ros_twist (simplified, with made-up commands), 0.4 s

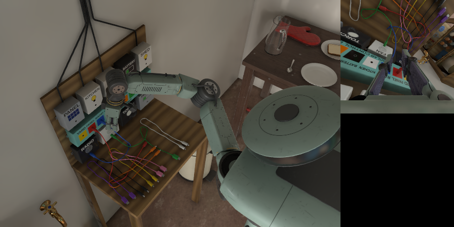R 751 67 231, 17 9 -98, -51 86 -1, 23. Base. Camera 80 568 1250, 39 -51 -77, -80 -60 0

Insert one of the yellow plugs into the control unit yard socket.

twist: {linear: {x: -0.135, y: 0.002, z: -0.049}, angular: {x: -0.04, y: 0.03, z: 1.75}}
gripper: {position: 0.023}
cmd_vel: {linear: {x: 0.000, y: 0.000}, angular: {z: 0.000}}
